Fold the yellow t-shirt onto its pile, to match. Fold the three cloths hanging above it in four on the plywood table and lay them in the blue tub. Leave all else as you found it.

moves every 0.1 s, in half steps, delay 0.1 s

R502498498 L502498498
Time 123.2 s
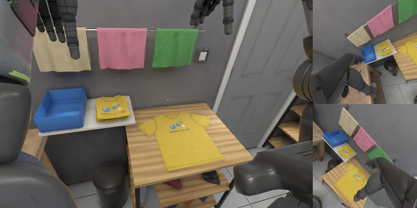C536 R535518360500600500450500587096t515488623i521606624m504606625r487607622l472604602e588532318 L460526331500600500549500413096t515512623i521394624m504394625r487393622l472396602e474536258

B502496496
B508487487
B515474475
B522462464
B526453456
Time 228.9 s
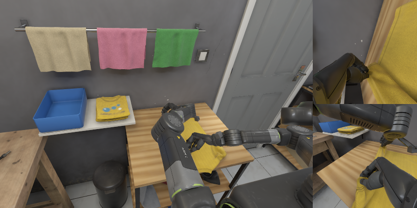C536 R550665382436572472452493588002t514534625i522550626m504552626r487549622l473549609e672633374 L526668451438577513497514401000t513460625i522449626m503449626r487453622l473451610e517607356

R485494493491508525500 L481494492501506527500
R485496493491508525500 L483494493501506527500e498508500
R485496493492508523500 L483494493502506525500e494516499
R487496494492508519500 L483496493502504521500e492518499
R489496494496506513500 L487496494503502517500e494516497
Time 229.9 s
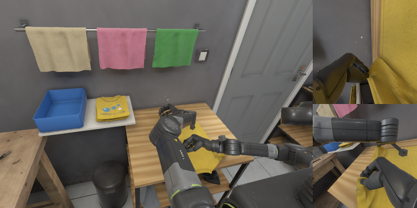C536 R545663381418549472463490592002t514534625i522550626m504552626r487549622l473549609e672649367 L520666449419556518488513402000t513460625i522449626m502449626r487453622l473451610e516610355

hold
hold
R496498497 L496496497
R491498496 L491494496502500500500
R485498495500500502500 L485492495504498501500
R481496494 L483492495504498503500
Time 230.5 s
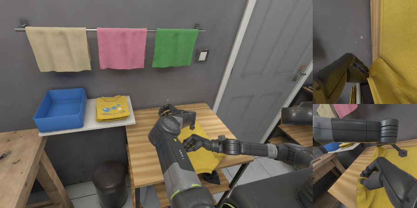C536 R544662381418550472463489592002t514534625i522550626m504552626r487549622l473549609e670649367 L519666449419556518487514402000t513460625i522449626m502449626r487453622l473451610e514610355

R479496494498500502500 L483492493504500503500
R479494494 L481492492504500503500
R479494494500500502500 L481492492504500503500
R481496494 L481492492504500503500
R485498495500500502500 L485492495e485508495
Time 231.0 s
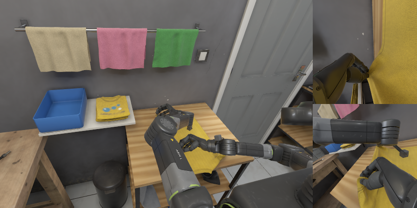C536 R539662380417547472463490592002t514534625i522550626m504552626r487549622l473549609e665651367 L515664447418553520487516402000t513460625i522449626m502449626r487453622l473451610e510609354

R487496496r501495498 L489494496e487514496
L494498497502500500500
hold
hold
hold
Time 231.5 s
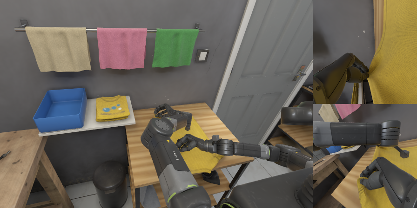C536 R536661380416547472463489592002t514534625i522550626m504552626r487549622l473549609e664652368 L513664447417552520487518402000t513460625i522449626m502449626r487453622l473451610e508610353

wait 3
R504500499 L504496499500500502500
R508500499500500502500 L510498500
R514500501501502504500 L516500501499500504500
R520502504501502506500 L518500501499500506500
R522502504501502506500e522504490 L522500502499500506500
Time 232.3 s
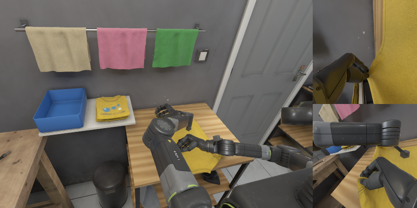C536 R539662380415545472464488592002t514534625i522550626m504552626r487549622l473549609e667653366 L515664447416551520487517402000t513460625i522449626m502449626r487453622l473451610e511611354

R520502504501502504500 L522500502499500504500
R518504503501502504500 L522502504499502504500
R518504503499502504500 L520502504499502504500
R520506504499502504500 L520504502497500506500
R520504504499500506500 L520502504
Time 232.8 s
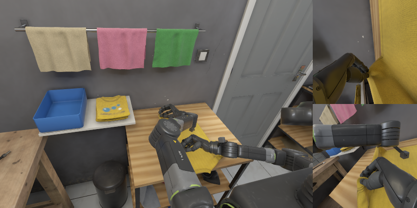C536 R543663382413542474465487593002t514534625i522550626m504552626r488548622l473549609e671654363 L520665449415548520486515402000t513460625i522449626m502449626r487453622l473451610e516613355

R518506501 L522504504499502504500
R518506503497500504500 L520506504499502504500
R516508503497500504500 L518508503499502504500
R516508501499500504500 L518508503499500504500e525524498
R514508501499500504500 L518510501e523528498
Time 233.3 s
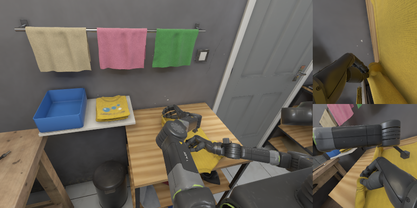C536 R548665383412538473466487593002t514534625i522550626m504552626r488548622l473549609e677655359 L526667450413545519485513402000t513460625i522449626m502449626r487453622l473451610e524617356

R514508501499500504500 L516512501499500504500e523526498
R514510502497500504500 L516510503499502504500e523522498
R514510502 L516510503e523522498
R510506502500500502500 L512508502e521520498
R506506499500500502500 L508508499498500502500e517518497
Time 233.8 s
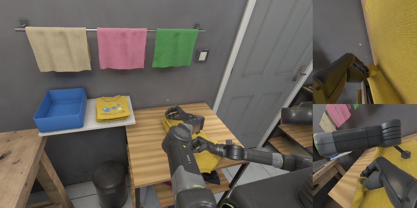C536 R552668384410535473466487593002t514534625i522550626m504552626r488548622l473549609e680656357 L531670451412543519484511402000t513460625i522449626m502449626r487453622l473451610e530623356

Le511510498
R500500498
hold
hold
hold
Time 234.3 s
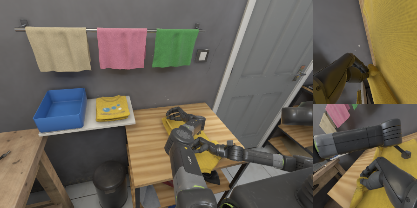C536 R553668384410534472466487593002t514534625i522550626m504552626r488548622l473549609e680656356 L531671451411542519484510402000t513460625i522449626m502449626r487453622l473451610e531624355

R500498498 L500496500
R502498498t504527489i498488494m500494496r500500499l499504501 Lt504476489i498513495m502505497r500496500l498496500
R504498499t502508496i499504499m500507499r499512500l498514501 L502498498t503496496i499495500m501491499r499484502l497485501e503512496
R504498499t501491499i499516501m500520501r499524501l499520501 L502498498t502516499i499485500m501484500r500480501l498478501e501514496
R504498499t501486500i499517500m501515499r500517500l501520499 L500498498t502520500i499481500m501481499r500481499l501483500e503512496
R504498499t501483501i498517499m500513499r502509498l501512499 L502496498t501521501i500482499m501487500r501489499e503508496
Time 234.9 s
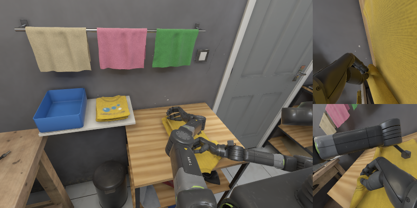C536 R554669384410534472466487593008t514535623i522557626m504561626r487560623l471561610e681656356 L532671452411543519484510402003t514461623i521444627m504441625r487439623l470438611e531626355

R504498499t500492501i499509499m500504499r501505499l501507499 Lt500509500i500490498r500494499l502494499e505508497
R504500499t500498500 L502496498t500502500i500497499
Rt500501500i501500500 Lt500499500
L500498498
hold
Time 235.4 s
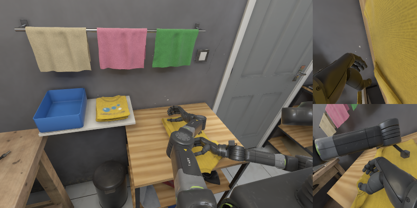C536 R555669385410534472466487593036t515521624i521572625m504572625r488572622l472575609e682655355 L533671452411542519484510402036t515479624i521428625m505428625r487428622l473426610e532627355

hold
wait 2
R506494499 L506492499500500498500
R516492501503500496500 L514488499501502496500e506504499
R526488503503500492500 L524480500499502492500e508504499
R534484504504500491500 L528478501498502487500
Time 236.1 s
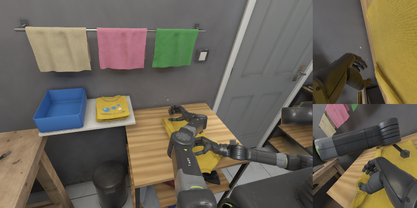C536 R558668385411536473466486593036t515521624i521572625m504572625r488573622l472575609e683654355 L535669452412544519484511402036t515479624i521428625m505428625r487428622l473425609e533627355

R536480504504502489500 L526472501499502486500
R536478504505502485500 L523470498497502481500
R534476504506502481500 L518470493496500479500
R533474506506502477500 L512468492496500477500
R531472506507504473500 L508468491495500473500e475476504
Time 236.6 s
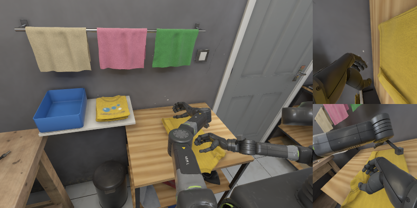C536 R567663387416549476466487593035t515521624i521572625m504572625r488573622l472575609e691641358 L542663452421558519484510402036t515479624i521428625m505428625r487428622l473425609e531624355

R530472503507504471500 L508470491493500470500e475474504
R528472503508502469500e509428520 L506470491493498470500
R524472502506502469500e502432521 L506472489493498470500
R520472504506502469500e496440520 L502470490495498471500e474478499
R518474501506502469500 L500474490495498471500e473474501
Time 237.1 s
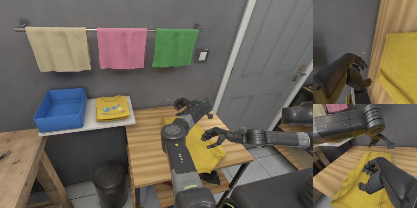C536 R576657389433572483466491594035t515521624i521572625m504572625r488573622l472575609e695621364 L545656450440579514488508401036t515479624i521428625m505428625r487428622l473425609e523618356

R512478500507502473500 L498480489496496477500e480480500
R508484499506500481500 L499486492497498483500
R504492499502500490500 L499490496
L498494498499500496500
hold
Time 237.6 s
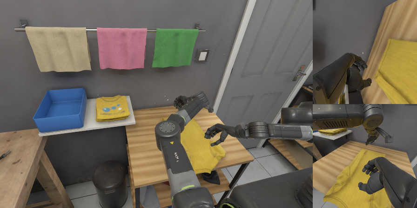C536 R579655390444582485466493594035t515521624i521572625m504572625r488573622l472575609e693615366 L545654449451586511490507401036t515479624i521428625m505428625r487428622l473425609e519615356

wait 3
R496496497 L496498497
hold
L496498497
R498498498
hold
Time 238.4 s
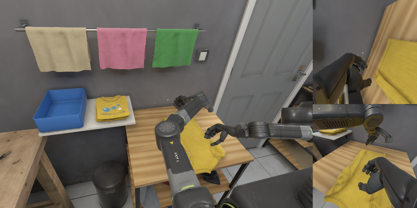C536 R579654390444582485466493594035t515521624i521572625m504572625r488573622l472575609e693615366 L545654449451587511490507401036t515479624i521428625m505428625r487428622l473425609e519615356

hold
B504500500
B514500500
L498500500 B527501500
B533501500
B530501500
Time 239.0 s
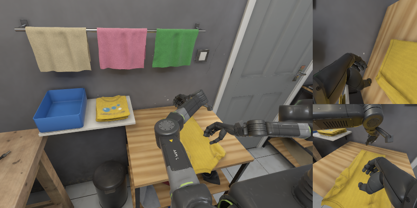C536 R577654396444582486466493594035t515521624i521572625m504572625r488573622l472575609e690615375 L543653455451586511490508401036t515479624i521428625m505428625r487428622l473425609e516615365

B517500500
hold
hold
hold
hold
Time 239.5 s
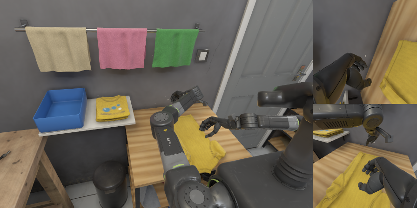C536 R576654402444582486466493594035t515521624i521572625m504572625r488573622l472575609e690615379 L542653461451586511490508401036t515479624i521428625m505428625r487428622l473425609e515615369

hold
hold
hold
hold
hold
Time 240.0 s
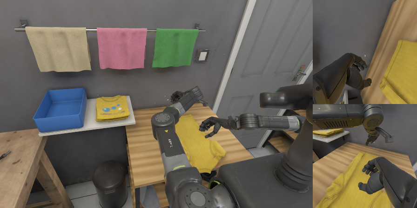C536 R575654403444582485466493594035t515521624i521572625m504572625r488573622l472575609e689615379 L541654462451587511490507401036t515479624i521428625m505428625r487428622l473425609e515615369

hold
R495500495501494496500t500503500i500497500m500497500r500497500l500497500 L495500495498504498500t500497500i500503500m499503500r500502500l500503500
R490500490501488492500t500506499i499498500m500498500 L494500491499508496500t500494500i500502500m500501500
R483500483502480488500t500502500m500498500l500498500 L488500486497514493500t500498500m500502500l500501500
R478500478503476484500t500504500i500498500m500499500 L487502481496518491500t500496500i500502500m500502500l500501500
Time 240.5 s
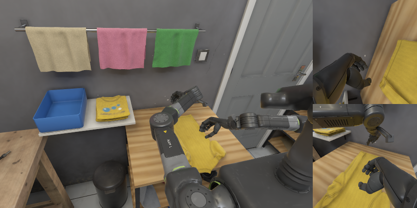C536 R574655402448584483460494592030t515525624i521570625m504570625r488570622l472572609e687614381 L541654461453588512487507401030t515475624i521430625m504430625r487430622l472428609e510616368

R476502477505472485500t500499500i500499500 L485504481494518491500t500501500i500501500m500501500
R478504478507472485500t500499500 L485506481494518491500
R478504478507472485500 L485506483494520491500
R476504477507472485500 L485506483494520491500
R473508479507472485500 L485506483494520491500
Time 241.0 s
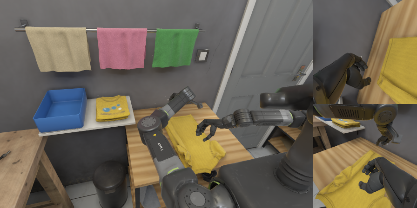C536 R570656396463590477440497580029t515525624i521569625m504569625r488570622l472572609e681610386 L538656457462591514472503404029t515475624i521431625m504431625r487430622l472428609e501618365

R473508479508472487500e462482521 L484508485495520493500
R473508479510470488500 L484508487495520493500
R474508477510470490500 L484510487493520493500
R474508477510470490500 L484508489495520493500
R473508479512472492500 L482510489495520493500
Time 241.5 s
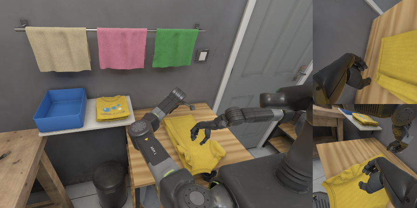C536 R563659391482596476420500559029t515525624i521569625m504569625r488570622l472572609e669606392 L534659454472595516453501412030t515476624i521431625m504431625r487430622l472428609e492621360

R471510481512472492500 L481510491495520493500
R471512479511470494500 L481512492495520493500
R471512479513470494500 L483514493495522495500
R471514479513470496500 L483514493495522495500
R469514480513470496500 L483512495497522493500
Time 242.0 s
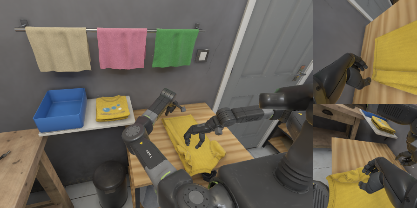C536 R556663386494599484407500536029t515525624i521569625m504569625r488570622l472572609e658606395 L530663452480597516437500422030t515476624i521431625m504431625r487430622l472428609e489624357

R471516481511470496500e458496509 L483516495497522495500
R469516480513470498500e456496508 L483518495495522495500
R469518480513470498500 L483520493495522495500
R469520480512470500500 L483520493496522497500
R469518482510470500500 L483518495496522497500
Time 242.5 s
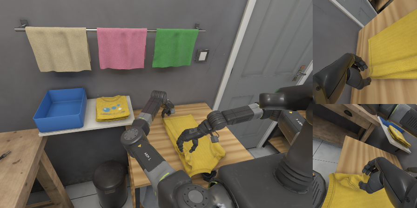C536 R548668382500600494400500509029t515525624i521569625m504569625r488570622l472572609e647606398 L525668451488598516423500436030t515476624i521431625m504431625r487430622l472428609e488627357

R474516485508474499500 L487516494496518497500
R482510489508482501500 L491512494498514498500
R491504494504492501500
L500500498
R502498498500500500500
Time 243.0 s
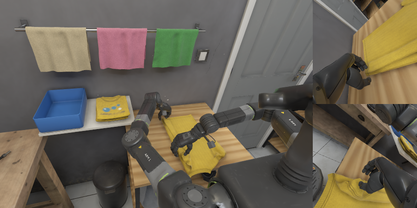C536 R543671380501600500400501492029t515525624i521569625m504569625r488570622l472572609e642607398 L523672450491598515416501446030t515476624i521431625m504431625r487430622l472428609e490628357

hold
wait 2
R502498498 L502496498
R504498499
L502496498
L502496498
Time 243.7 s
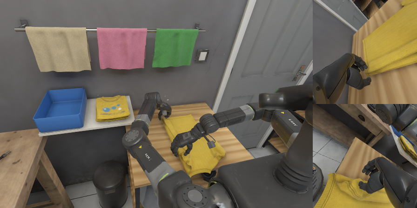C536 R543671380500600500400500492029t515525624i521569625m504569625r488570622l472572609e642607398 L523672450491598515416501446030t515476624i521431625m504431625r487430622l472428609e490628357

hold
hold
R502500500 L504498499
R504502501 L508500499
R506504501 L512504500
R508508501 L514506499
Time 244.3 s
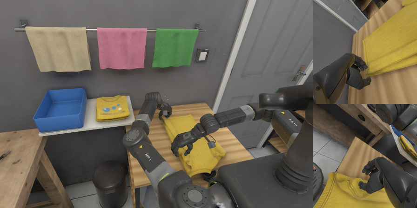C536 R544672380500600500400500492029t515525624i521569625m504569625r488570622l472572609e642608398 L524672451491598515416501446030t515476624i521431625m504431625r487430622l472428609e490628357

R508510501 L513508498
R506512501 L511510498
R504514501 L506512499
R502514500 L504514499e508498503
R500514498 L502514498e506500503
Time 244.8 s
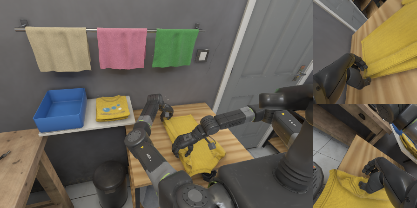C536 R545675381500600500400500492029t515525624i521569625m504569625r488570622l472572609e644610398 L526675451491598515416501446030t515476624i521431625m504431625r487430622l472428609e492629358

R500514498 L503514496
R500514498 L501514496
R500508498 L500506498
hold
hold
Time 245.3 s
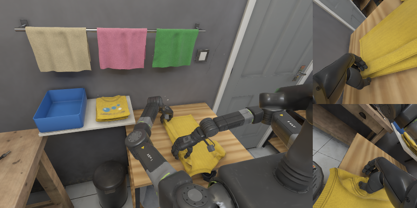C536 R545678381500600500400500492029t515525624i521569625m504569625r488570622l472572609e643612398 L526678451491598515416501446030t515476624i521431625m504431625r487430622l472428609e492630358

L500498498
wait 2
R498498500 L498496498
R494498497 L494496497
R491498496 L489496496
R487500494 L485498493
R485500493 L485498493
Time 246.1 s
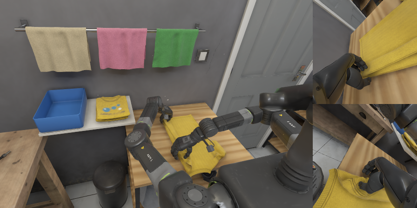C536 R544678380500600500400500492030t515524624i521569625m504569625r488570622l472572609e642612398 L525678451491598515416501446030t515476624i521431625m504431625r487430622l472428609e492630357

R485498493 L485498493
R487498496 L485498493
R487500496 L485498493
R485500493 L485498495
R485498493 L485498495
